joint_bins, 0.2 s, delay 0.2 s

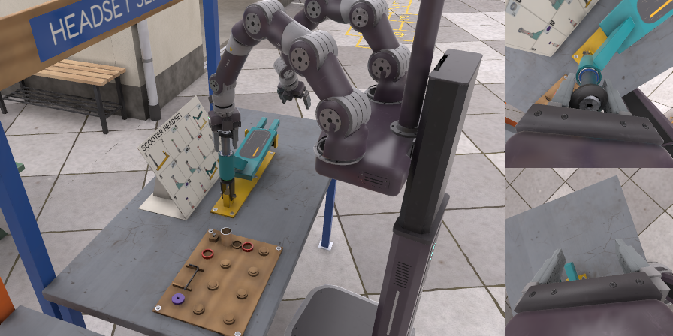R joints 10 35 44 78 -66 35 -41, 451 -377 211, 2 -54 -84, -100 -2 0, 94. L joints -12 39 20 90 1 30 149, 476 95 245, 1 -1 -100, -68 -73 0, 50. Torso joints 832. Base. Camera -263 1145 1008, 43 -71 -55, -86 -51 -1

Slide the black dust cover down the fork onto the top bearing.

128 128 128 128 128 128 128 254 128 128 128 128 128 128 128 178 128 128 128 128
